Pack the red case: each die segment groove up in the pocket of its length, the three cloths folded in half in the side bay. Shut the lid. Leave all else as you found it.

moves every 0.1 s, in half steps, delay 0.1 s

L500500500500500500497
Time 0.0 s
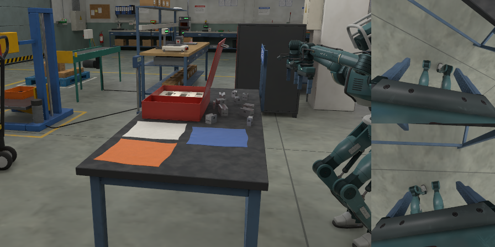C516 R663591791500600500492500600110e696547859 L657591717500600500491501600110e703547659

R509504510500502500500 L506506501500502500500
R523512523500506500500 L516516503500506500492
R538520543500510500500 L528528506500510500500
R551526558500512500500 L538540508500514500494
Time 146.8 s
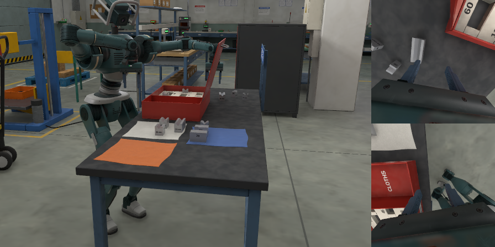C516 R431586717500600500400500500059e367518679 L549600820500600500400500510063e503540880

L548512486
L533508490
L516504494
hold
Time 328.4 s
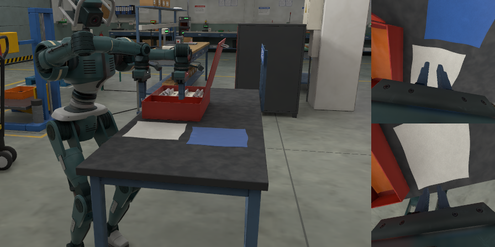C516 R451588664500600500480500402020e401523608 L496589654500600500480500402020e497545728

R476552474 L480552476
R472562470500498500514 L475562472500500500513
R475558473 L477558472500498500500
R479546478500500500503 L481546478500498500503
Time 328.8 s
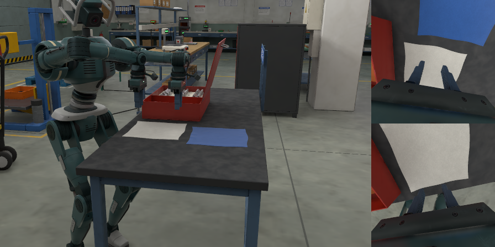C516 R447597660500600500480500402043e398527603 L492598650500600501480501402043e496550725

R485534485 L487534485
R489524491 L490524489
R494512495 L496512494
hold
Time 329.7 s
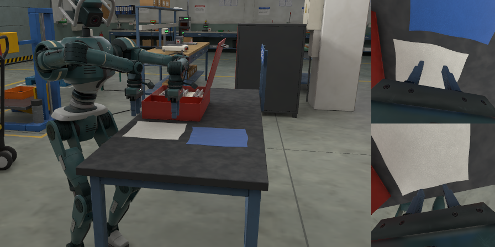C516 R443607656500600500480500402046e395532600 L489608646500600501481501402046e494554721

R505546502500498500500 L505546502
R505550504 L506552505e499516506
R505550504e515522511 L506548505
R505540504 L505540504
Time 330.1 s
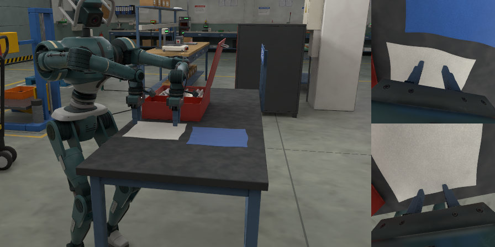C516 R444617657500600500481500402046e398537601 L490618647500600501481501402046e494558722

R503530503 L503530503
R502520501 L504520502
R502514501 L504514502
R502510501 L502510501
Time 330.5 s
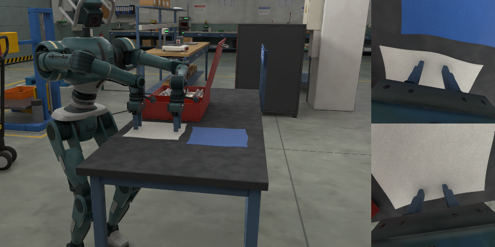C516 R445623657500600500481500402046e400541602 L491624648500600501481501402046e494561722

R500506500 L500506500
R500506500 L500504500
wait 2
R500506500499500502492 L500504500500500500492
hold
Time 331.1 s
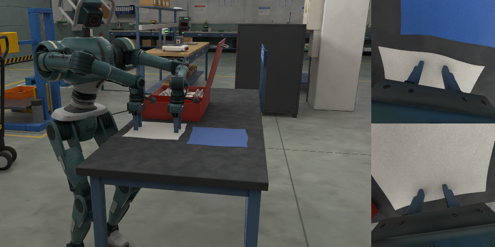C516 R445623657500600500481501402046e400541602 L491624648500600501481501402046e494561722

hold
hold
R499506497498500499493 L501504498500500500493
hold
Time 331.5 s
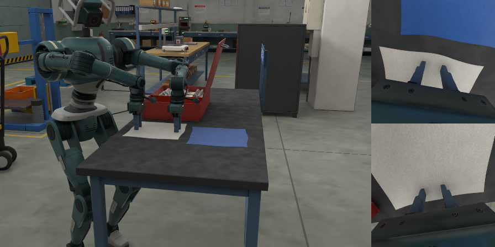C516 R445623658500600501481501402039e400541603 L491624648500600501481501402038e494561722

hold
hold
R499506497499502502493 L500504500499500502493
hold
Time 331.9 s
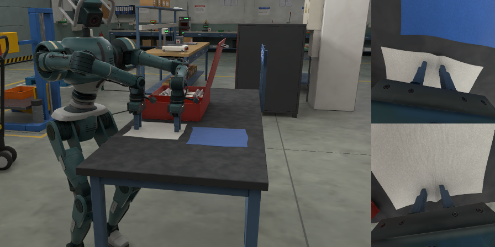C516 R445623658500600500481500402028e400541603 L491624648500600501481501402027e494561722

hold
hold
R500506496500500500493 L501504498500500500494
hold
R499506497
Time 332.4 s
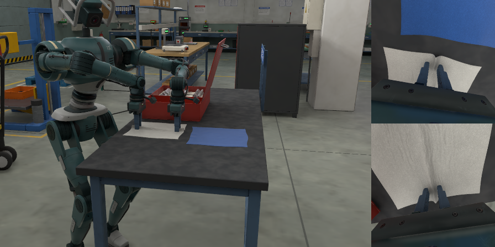C516 R445623658500600501481501402020e400541603 L491624648500600500481500402020e494561722

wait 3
R501500498500500500500 L501502498
hold
hold
R500502500
hold
hold
R500504500 L500502500
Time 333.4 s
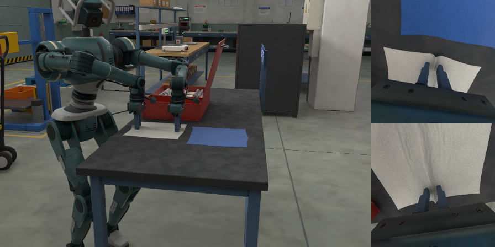C516 R445623657500600501480501402019e400541602 L491624648500600500481500402019e494561722

R500506500500500500492 L500502500500500500492
hold
hold
hold
R500506500500500500494 L501502498500500500494
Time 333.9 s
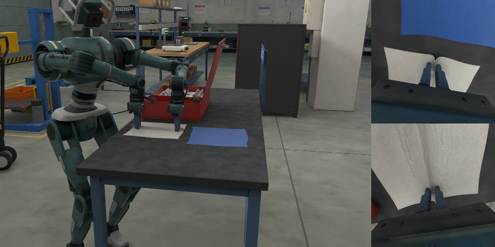C516 R445623657500600501480501402012e400541602 L491624648500600500481500402012e494561722

R500506500500500500494 L501502498500500500494
hold
hold
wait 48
R500494500 L502490501
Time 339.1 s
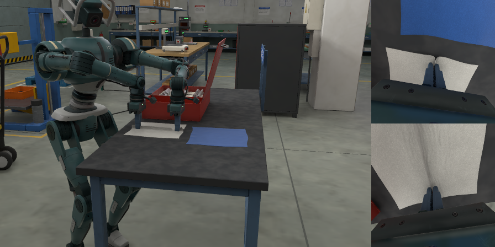C516 R445623657500600501480501402003e400541602 L491624648500600501481501402003e494561722

R500480500 L502476501
R500460500 L500458500
R498448499 L500448500
R498442499 L500442500
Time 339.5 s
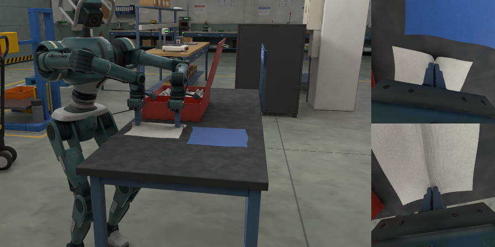C516 R445619657500600501480501402003e399539602 L491620648500600501481500402003e494559723

R499442502 L500444500
R501444503 L500444500
R501444503 L502444501
R503444503 L504442502
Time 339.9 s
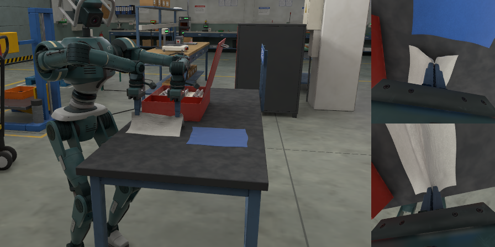C516 R445605658501600500480501402003e397533601 L491606648500600500481500402003e495554723

R505444502 L505444504e503468503
R508446506 L506444507
R509446509 L508446508
R511446509 L511446509
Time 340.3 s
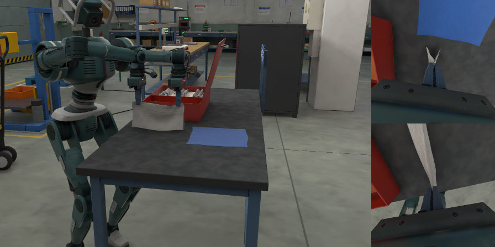C516 R446593659500600500480500402003e396527602 L493594649500600500481500402003e495548723

R514444508e505470518 L511446509
R515446511e503470517 L510446511
R513446510e503472517 L510446511
R513446510 L512446512
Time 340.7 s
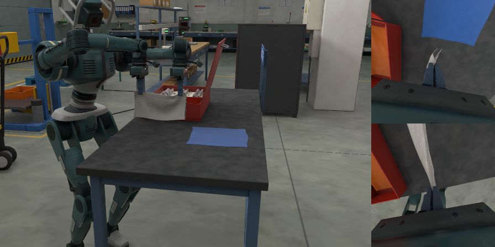C516 R449582661500600500481500402003e397521605 L495582651500600500481500402003e496543724

R513448510 L511446509e498460505
R511456509 L509454509e497458507
R508464506 L506464505e497468503
R506474505 L505476504
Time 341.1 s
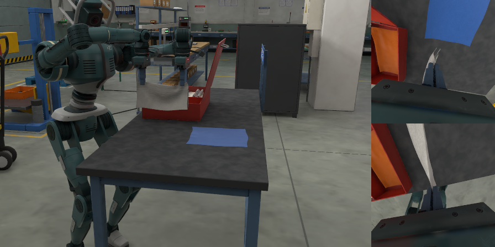C516 R451572662500600500480500402003e398516609 L497572653500600500481500402003e495536725

R505482504 L503484503
L503492503
L502496501
hold
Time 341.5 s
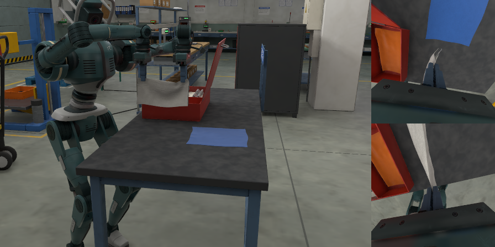C516 R452568663500600500481500402003e398514610 L498568654500600500481500402003e495533726

hold
hold
hold
B498503500
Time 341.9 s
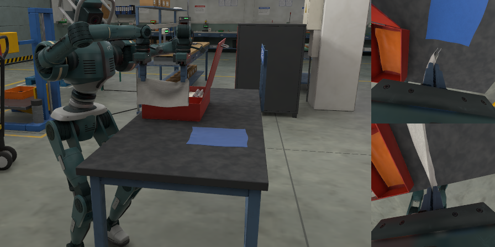C516 R452568663500600500481500402003e398514610 L498568654500600500481500402003e495533726

B496507500
B492513500
B489518500
B486523500
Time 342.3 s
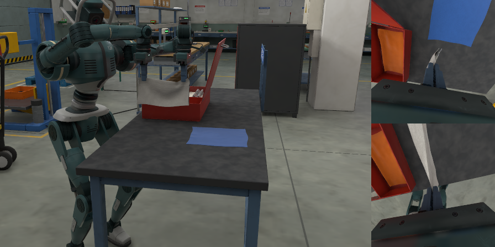C516 R453568667500600500480500402003e398515613 L499568658500600501481501402003e496533729

B484527500
B482530500
B481533500
B479535500
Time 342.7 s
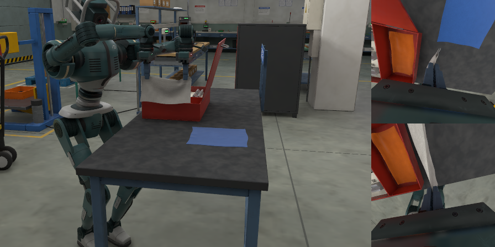C516 R455568681500600500480500402003e401515626 L501568671500600501481501402003e498533742

B478537500
B477538500
B478537500
B479536500
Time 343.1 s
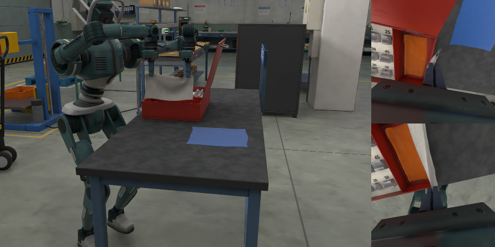C516 R458568697500600500480500402003e404515644 L504568687500600501481501402003e501533759

B480534499
B481532499
B482529500
B485525500
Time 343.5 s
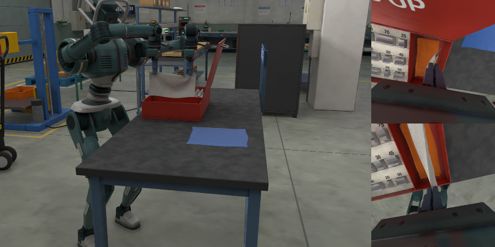C516 R462568716500600500480500402003e407515661 L507568706500600500481500402003e504533776

B488521500
B491516500
B493511500
B496505500
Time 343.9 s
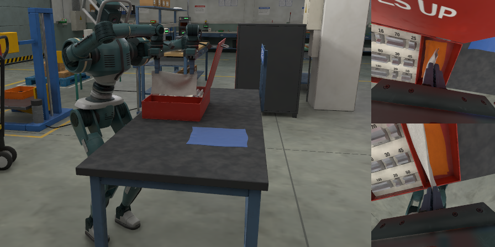C516 R464568725500600500480500402003e409515671 L509568715500600500481500402003e506533787

hold
hold
hold
hold
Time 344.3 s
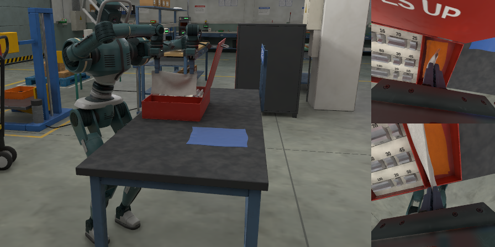C516 R463568726500600500480500402003e409514673 L509568716500600501481501402003e506533788

hold
hold
hold
hold
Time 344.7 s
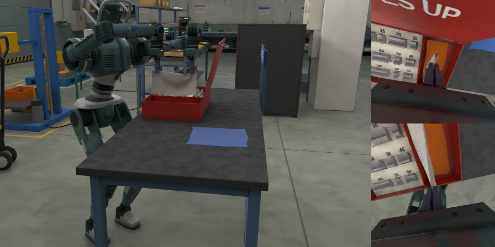C516 R463568726500600500480500402003e409515673 L509568716500600501481501402003e506533788

hold
hold
hold
hold
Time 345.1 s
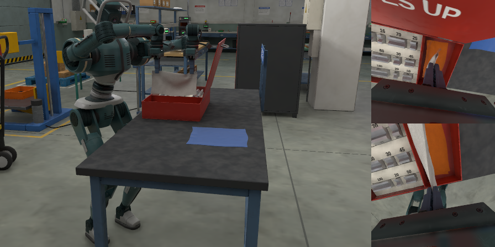C516 R463568726500600500480500402003e409515673 L509568716500600501481501402003e506533788

hold
hold
R501506503 L501506503
R504514506 L504516506
R507526510 L507526510
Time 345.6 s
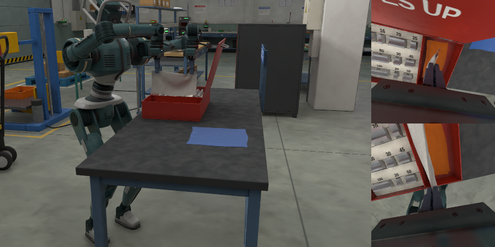C516 R463569726500600500480500402003e409515673 L509569716500600501481500402003e506533789

R509532510 L508530512
R508534512 L508534512
R506534511 L506534511
R505534509 L505534509
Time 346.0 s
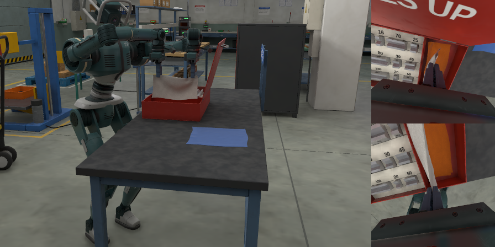C516 R465575728500600500480500402003e412518674 L510575719500600501481500402003e508537792

R504536506 L504534506
R501536503 L502536505
R501536503 L503536503
R500536500 L501536503
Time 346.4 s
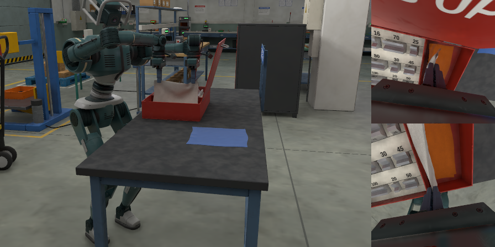C516 R466582730500600500480500402003e414521675 L511582720500600501481501402003e508540794

R500536500 L500536500
R499534497 L499536497
R499534493 L498536495
R497530483 L498530486
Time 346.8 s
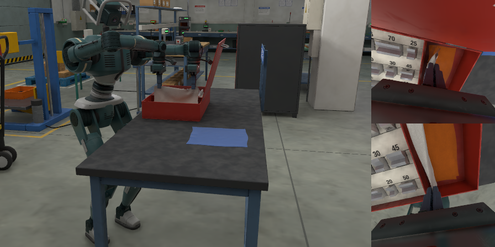C516 R466590730500600500480500402003e415525674 L511590721500600501481501402003e509544795

R495524476e490504487 L495526476e497504481
R493522473 L495524472
R493522473 L493522471
R495522472 L494522473
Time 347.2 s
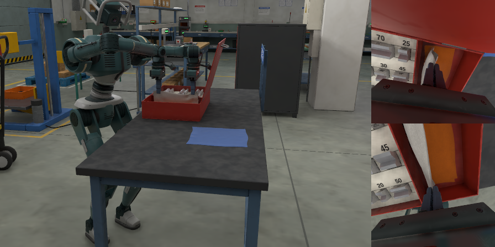C516 R465595726500600500480500402003e413527671 L511596717500600501481501402003e508546791

R494524473 L495522472
R494524473 L494524473
R494524473 L494526473
R494526473 L496526474
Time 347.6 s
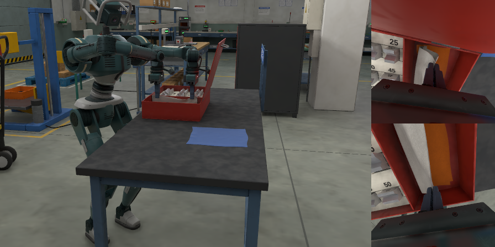C516 R464601720500600501480501402003e411530667 L509601710500600501481501402003e507548785

R495526476 L496526474
R495526476 L495526476
R495526478 L495528478
R495528478 L495528476
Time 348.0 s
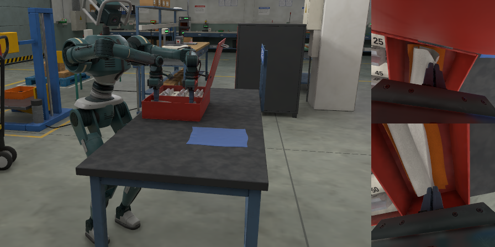C516 R463606714500600500480501402003e408533664 L508607705500600501481501402003e505551780

R495528478 L495528476
R495528478 L495528478
R494528480 L496528481
R497524483 L497524483
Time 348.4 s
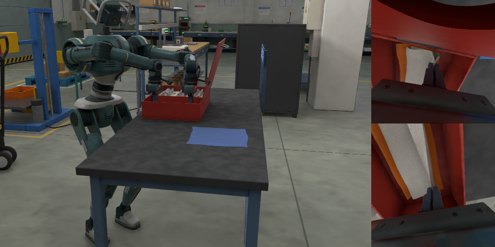C516 R462612710500600501480501402003e406536662 L507613700500600501481501402003e502554775

R498520486 L498520486
R499516488 L499516488
R498512490 L500512491
R500506496
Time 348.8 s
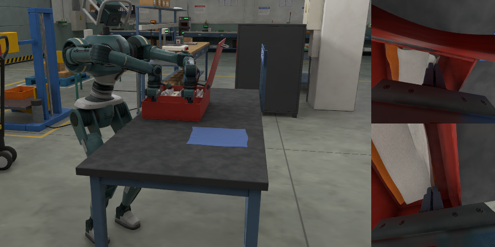C516 R461617706500600501480501402003e405538660 L507617697500600501481501402003e500556771

L500502500
hold
hold
R500500500500500500517 L500500500500500500517
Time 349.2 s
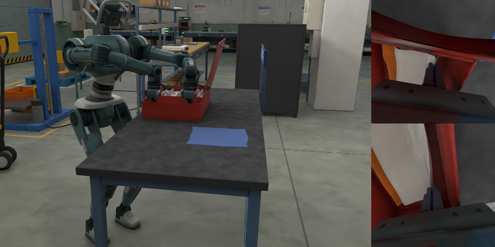C516 R461617706500600500480501402003e405539660 L507618696500600500481500402003e500557771

hold
hold
hold
hold
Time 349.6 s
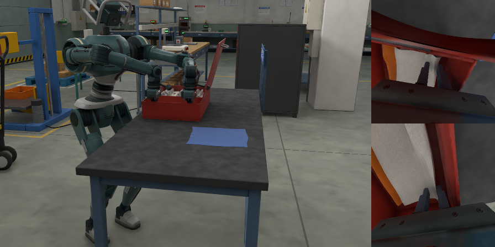C516 R461617706500600500480501402020e405539660 L507618696500600500481500402020e500557771

hold
R500488500 L500488500
R500474500 L500474500
R500456500 L500456500e505470504
R499446502 L500446500
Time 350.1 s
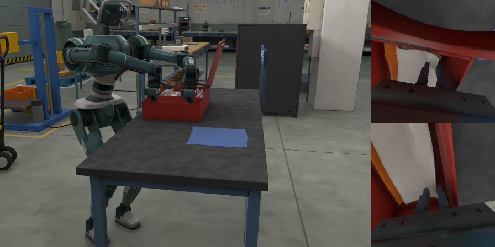C516 R461615706500600500480501402020e404537660 L507616696500600500481500402020e500556771

R499440502 L499440502
R497442503499500502500 L497440503
R494442504e492462503 L494440504
R491442505 L489442504
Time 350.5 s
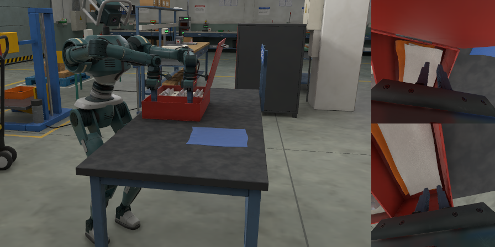C516 R461604706500600500480500402020e403532660 L507605697500600500481500402020e501549772

R490442507 L489442506
R488446508 L488446508
R490454507 L490456507
R494468504 L494468504
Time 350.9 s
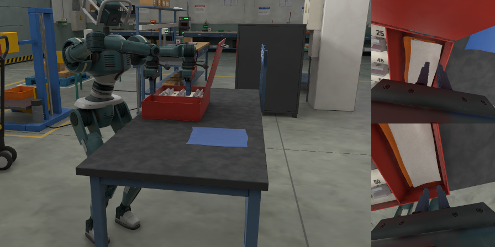C516 R459591707500600500480500402020e400524660 L504591698500600500481500402020e502543773

R497484501 L497484503
hold
L500500500
R500500500
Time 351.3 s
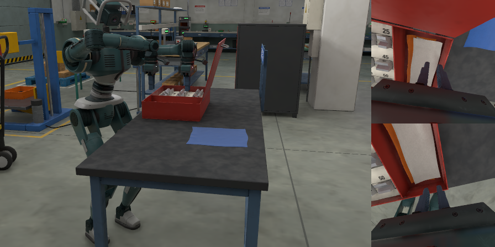C516 R458586708500600500480500402020e399522660 L503587699500600500481500402020e502542773

hold
B501498500
B504494500
B506490500
B509486500
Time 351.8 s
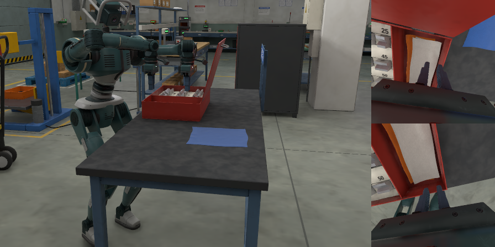C516 R457586706500600500480500402020e399522659 L503587697500600500481500402020e501542772

B511483500
R500500500 B513479500
B515476499
B517473499
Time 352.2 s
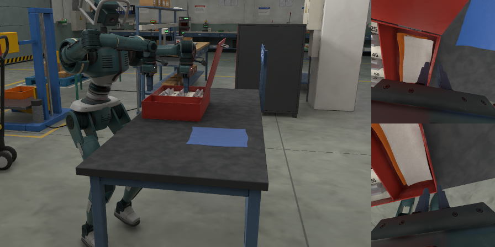C516 R456586697500600500480500402020e398522651 L502587688500600500481500402020e500542763

B519470500
B521467500
B522465500
B523464500
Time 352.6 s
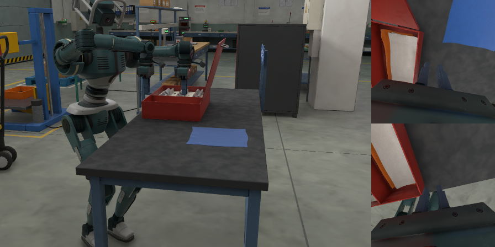C516 R453586681500600500480500402020e395522636 L499587672500600500481500402020e498542748

B524463500
B524462499
B524461499
B525461500
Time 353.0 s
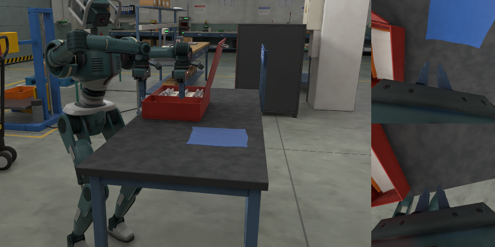C516 R450586662500600500480500402020e393522617 L496587653500600500481500402020e495542730

B525461500
B524462500
B523463499
B522465499
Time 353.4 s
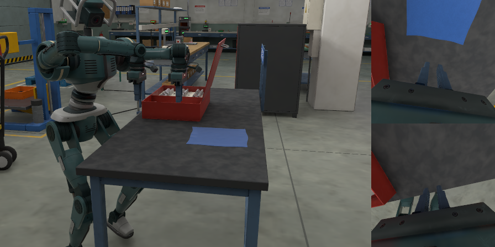C516 R447586643500600500480500402020e389522598 L493587634500600501481501402020e492542710

B521466500
B520469500
B518471500
B516474500
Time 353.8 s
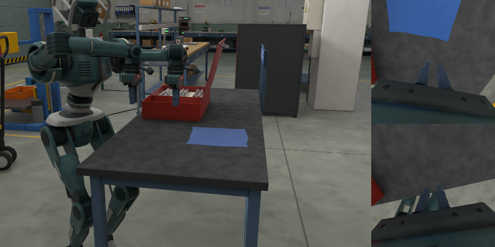C516 R444586626500600500480500402020e386522581 L490587617500600501480501402020e489542693

B514477500
B512481499
B510485499
B508489500
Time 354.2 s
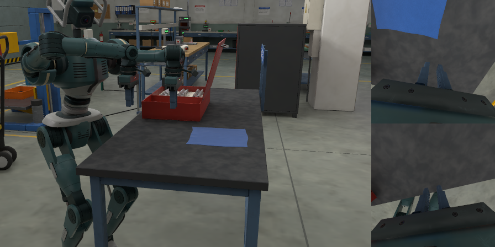C516 R443586616500600500480500402020e384522569 L488587607500600501480501402020e487542681

B505493500
B502496500
hold
hold
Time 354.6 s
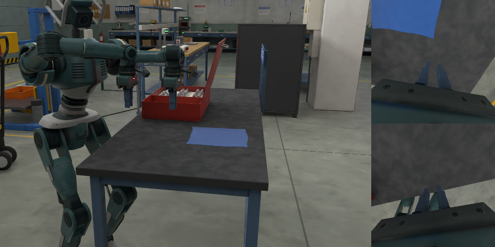C516 R442586612500600500480500402020e384522565 L488587603500600501480501402020e487542677

hold
hold
hold
R522506505500500496503 L521506507500500496503
R545514511498500490506 L546514514498500490506
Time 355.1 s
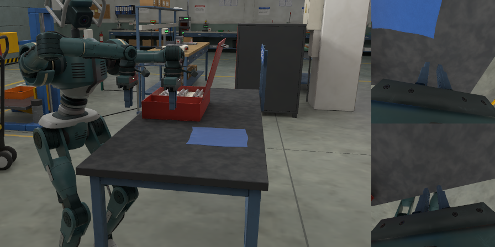C516 R442586612500600500480500402020e384522565 L488587603500600500480500402020e486542677

R572522521496500485500 L574522520496500485500
R590526525496500481505 L590526525496500481505
R598530526495500478500 L599530529496500479500
R602530528495500476504 L603530530495500478504
